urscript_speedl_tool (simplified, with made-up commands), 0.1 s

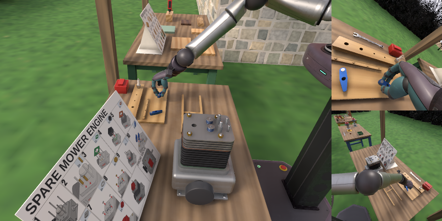R -15 574 933, 0 100 0, -89 0 45, 11, tips 15 33 125, 24 58 126, 7 59 126, -10 41 56, -22 41 51. Base. Camera 628, 1 59 81, 100 -3 0

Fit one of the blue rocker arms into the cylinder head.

speedl(in_tool([0.003, -0.001, 0.002, 0.00, 0.00, 0.00]), a=5)
rq_move(255)
set_thumb([0.000, 0.000, 0.000])
set_index([0.000, 0.000, 0.000])
set_middle([0.000, 0.000, 0.000])
set_ring([0.004, 0.017, -0.008])
set_little([0.000, 0.000, 0.000])
set_base([0.000, 0.000, 0.00])
